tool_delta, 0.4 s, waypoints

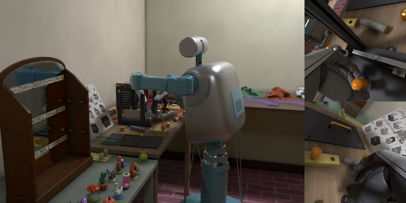R 50 542 2113, 1 100 -1, -86 0 -51, 40, tips 15 20 125, 23 74 126, 6 74 125. L -86 564 2238, -22 95 23, -66 -31 69, 30, tips 18 -25 124, 24 -70 125, 6 -69 125. Base. Camera 644, 0 22 98, 100 0 0

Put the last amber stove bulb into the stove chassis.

R500500500499500500501t500500500i500500500m500500500 L500503491500501500507t497504500i500496500m501496500
